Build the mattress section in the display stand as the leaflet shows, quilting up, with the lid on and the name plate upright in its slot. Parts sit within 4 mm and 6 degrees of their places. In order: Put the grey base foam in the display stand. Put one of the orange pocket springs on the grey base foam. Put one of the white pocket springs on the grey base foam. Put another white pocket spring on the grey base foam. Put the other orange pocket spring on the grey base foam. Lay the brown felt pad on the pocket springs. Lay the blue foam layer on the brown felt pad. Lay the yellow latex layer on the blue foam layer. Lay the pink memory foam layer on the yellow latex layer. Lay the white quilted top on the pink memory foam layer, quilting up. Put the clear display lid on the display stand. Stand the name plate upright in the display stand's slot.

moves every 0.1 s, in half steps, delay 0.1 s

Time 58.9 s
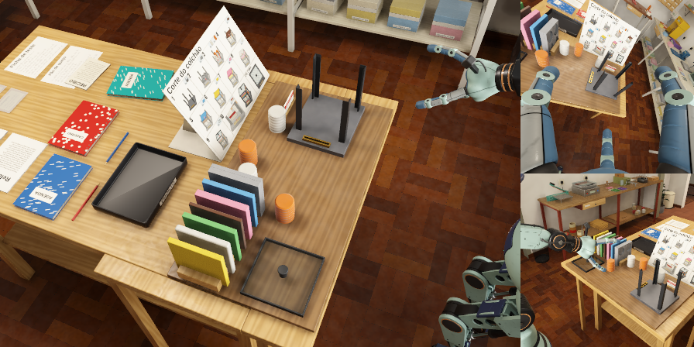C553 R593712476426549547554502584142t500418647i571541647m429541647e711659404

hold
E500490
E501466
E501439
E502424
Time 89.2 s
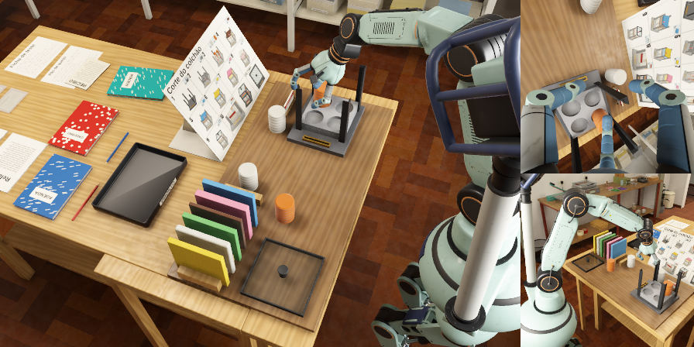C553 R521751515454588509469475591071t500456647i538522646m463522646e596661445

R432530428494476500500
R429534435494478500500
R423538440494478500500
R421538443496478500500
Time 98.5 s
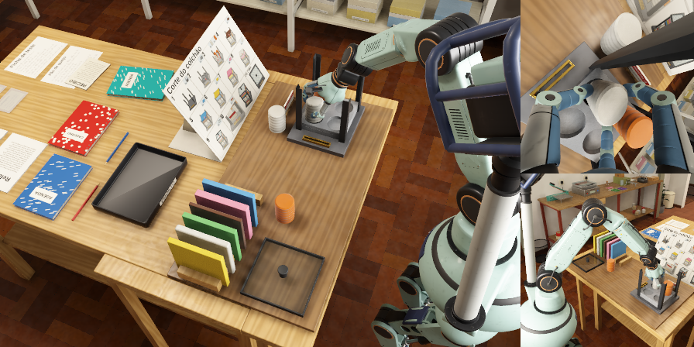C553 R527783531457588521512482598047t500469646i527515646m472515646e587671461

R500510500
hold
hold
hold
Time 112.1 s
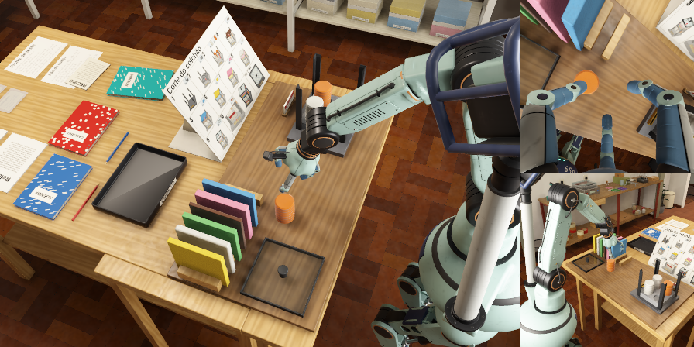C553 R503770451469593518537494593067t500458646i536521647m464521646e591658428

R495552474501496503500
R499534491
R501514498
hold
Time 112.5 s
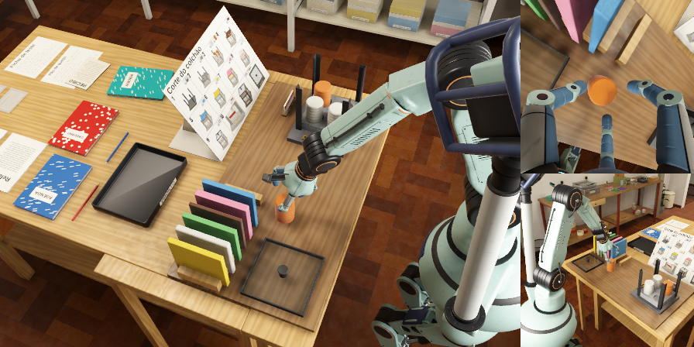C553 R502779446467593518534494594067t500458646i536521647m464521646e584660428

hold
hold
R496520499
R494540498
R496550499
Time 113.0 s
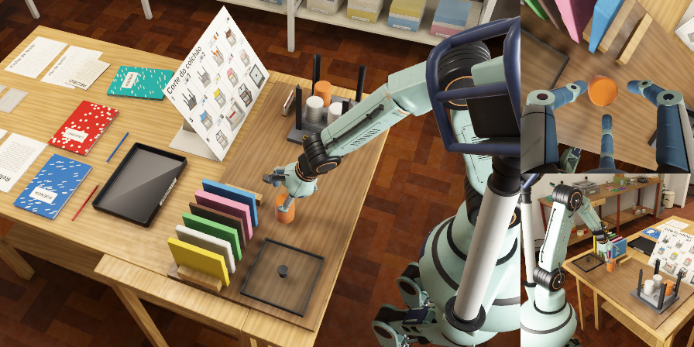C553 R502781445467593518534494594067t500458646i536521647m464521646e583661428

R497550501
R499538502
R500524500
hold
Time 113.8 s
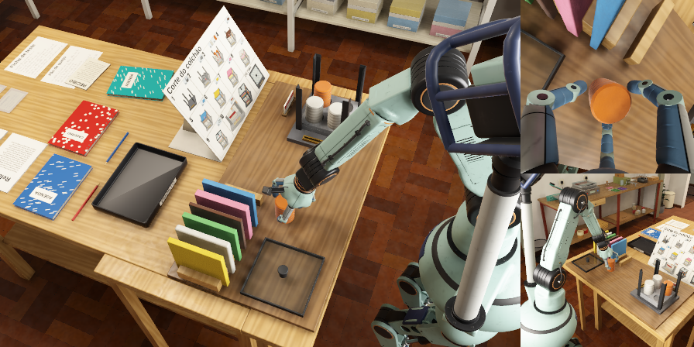C553 R501792445467593518534494594067t500458646i536521647m464521646e575666429

Rt500505500i496497500m504498500
hold
Ri496498500m504498500
Rt500505500i495498500m504498500
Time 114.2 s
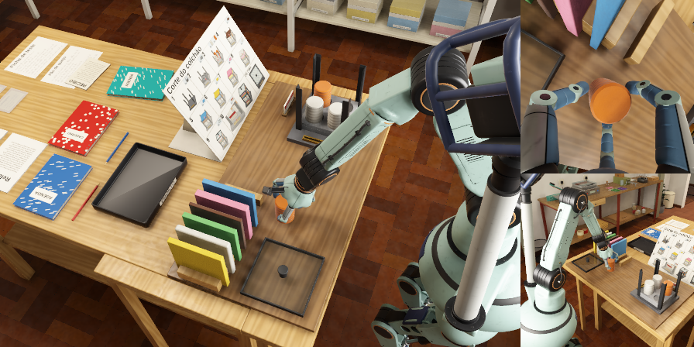C553 R501792445467593518534494594060t500462646i533519647m467519646e575666429

Rt500505500i495498500m504498500
Ri496497500m504498500
Rt500501500i499499500m501499500
Rt500504499i494496498m505497499
Rt500507498i490494497m510494497
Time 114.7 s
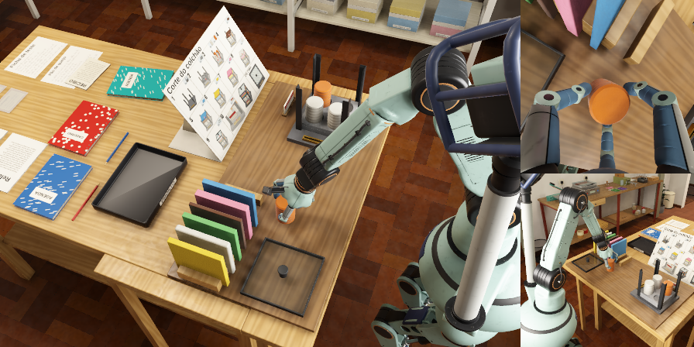C553 R501792445467593518534494594054t500465647i530518647m469518647e575666429

Rt500509497i488493496m512493496
R500496500
R502472505
R505446515503504499500i490495497
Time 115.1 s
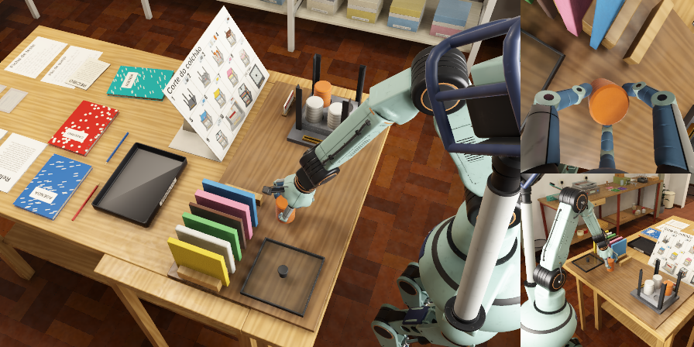C553 R501791445467593518534494594051t500467646i528516646m470517646e575665429

R516434541503512499500
R526432566503520499500
R534438578503522499500
R536442583505524498500
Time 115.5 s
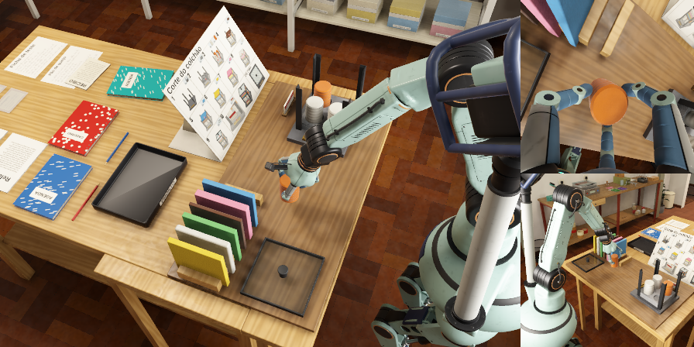C553 R505777456470592523543492590049t500468646i527516646m470517646e585660429

R537444586505524498500
R539446586504524500500
R539446586504524500500
R539446586505524498500
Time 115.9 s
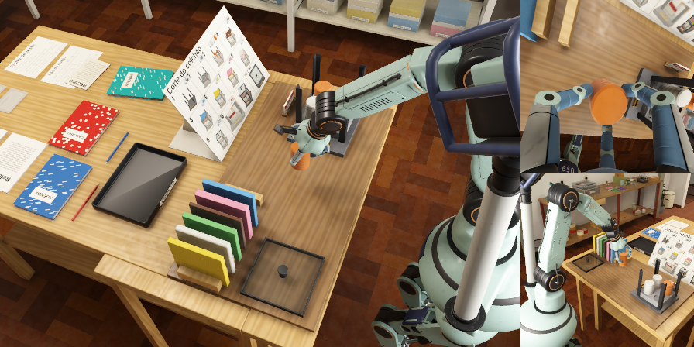C553 R514765475474592530558490581048t500468646i527515646m471516646e594657430

R537446586505524498500
R537446586505524498500
R539448586505524498500
R541452587504526500500
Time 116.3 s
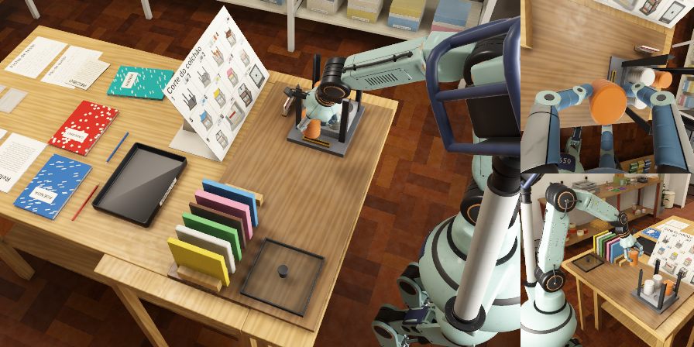C553 R523753494481591537572487569048t500468646i527515646m471516646e599656430

R545460587503524499500
R550470591503524499500
R555486590503524499500
R559500590503524499500
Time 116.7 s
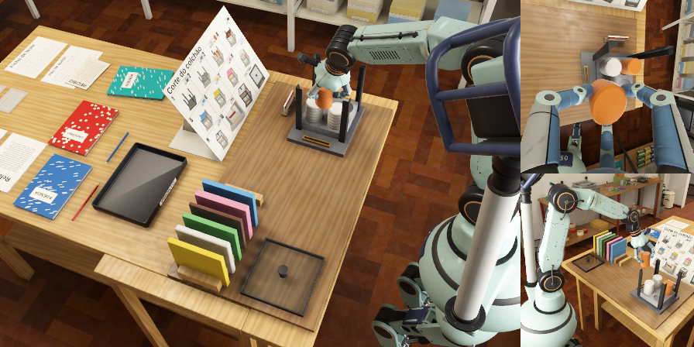C553 R532746510488591540582486556047t500469645i527515646m472516646e600656433

R561516584500522500500
R560532582497522501500
R552554570497524503500
R540574557496524505500
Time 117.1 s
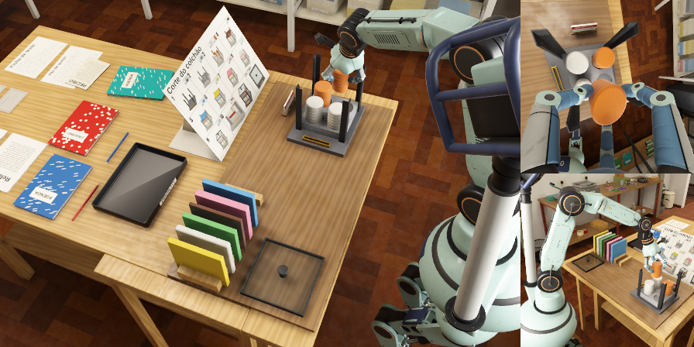C553 R546750531495591540591488540046t500469645i526515646m472515646e597659441

R528594539495522507500
R515598523495518507500
R507584509t500505499i492498498
R504562501
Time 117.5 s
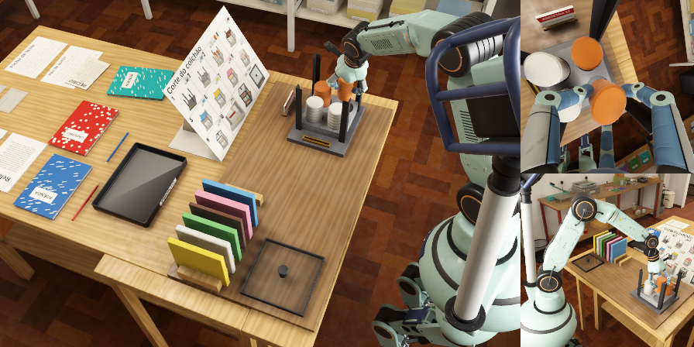C553 R552770539497593537596493526046t500469645i526515646m472515646e592665452

R501536498
hold
R500502500i493497498
hold
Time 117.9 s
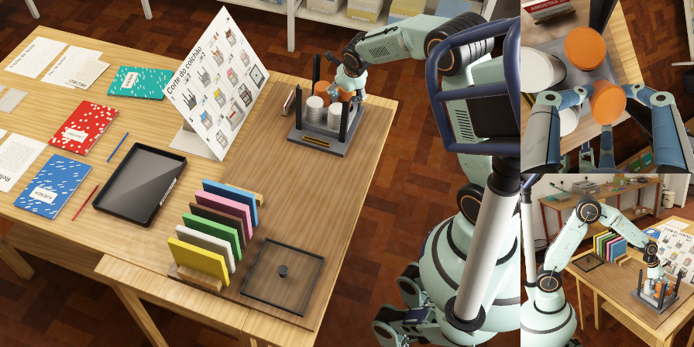C553 R552777539496593537596493526046t500470646i526516646m472515646e590667456

hold
R499510502i493496498
R499520502503500499500
R501522503
R499520502501500498500
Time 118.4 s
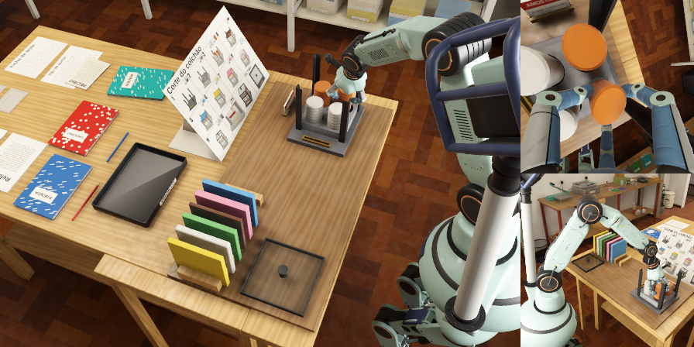C553 R552779539497592538596493526046t500470646i526515646m472515646e589668457

R500520500m509496497
R500518500
R500510500
hold
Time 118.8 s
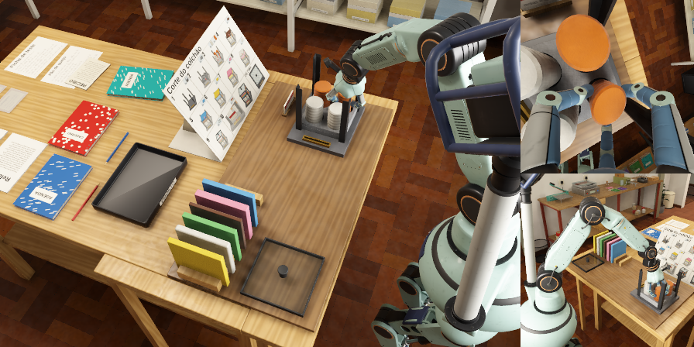C553 R552783540498592538596492526046t500470646i526515646m472515646e588670459

Ri492497498
hold
R500500500t500503499i494498498m507497498
Rt500501500i498499500m502499500
Rt500499500i501501500m499501500
Rt500497500i503502500m497502500
Rt500495500i504502500m496502500
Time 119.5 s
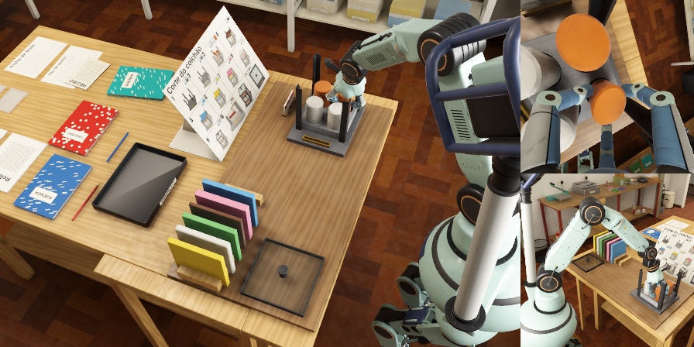C553 R552783540497592538596492526047t500469646i527515646m471516646e588670459

Rt500493500i507504500m494504500
Rt500494501m496503501
hold
R500498500i502501501
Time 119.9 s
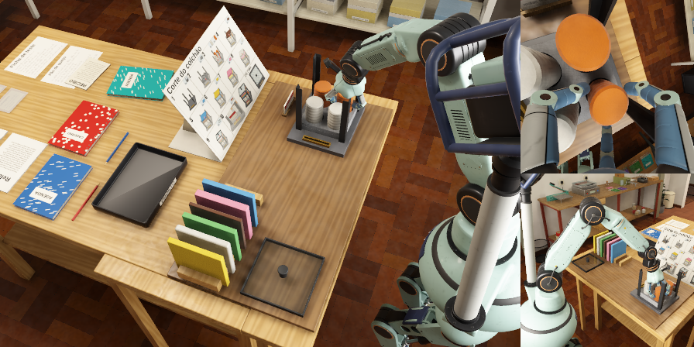C553 R552783540497592538596492526060t500462646i532519646m466519646e588670459

R500488500
R500476500
R500458500
R500448500
